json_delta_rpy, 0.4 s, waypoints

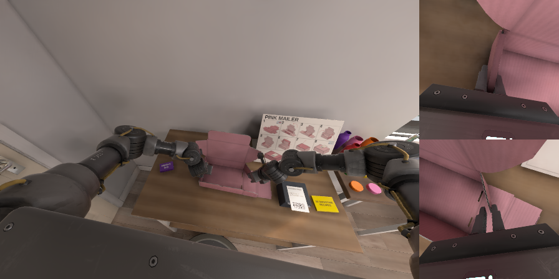R 504 -156 55, 32 25 -91, 55 -83 -3, 13. L 511 113 25, 44 -1 -90, -3 -100 0, 9. Base. Camera 127 12 768, 64 11 -76, 17 -99 0

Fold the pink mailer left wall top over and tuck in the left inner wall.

{"right": {"position": {"x": -10.5, "y": 21.3, "z": 37.6}, "rotation": {"roll": 8.0, "pitch": 6.4, "yaw": -20.0}}, "left": {"position": {"x": -7.0, "y": 29.6, "z": -2.0}, "rotation": {"roll": 0.2, "pitch": -0.8, "yaw": 0.0}, "grip": 0.00}, "base": {"forward": -0.2, "left": 0.0, "turn_left": 0.0}}
